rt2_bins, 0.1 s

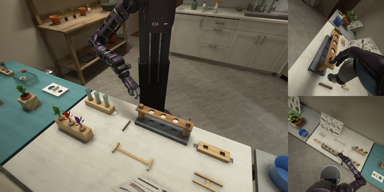R 396 -174 175, 9 -1 -100, 69 72 5, 28, tips 13 19 104, 20 59 105, 6 60 105, -8 34 55, -18 33 50. Base. Camera 1035 -156 724, -75 5 -66, 7 100 0

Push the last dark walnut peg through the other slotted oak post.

0 134 118 116 127 127 134 166 128 128 128 128 128 128 128 128 128 128 128 128 128 128 128 128 128 128
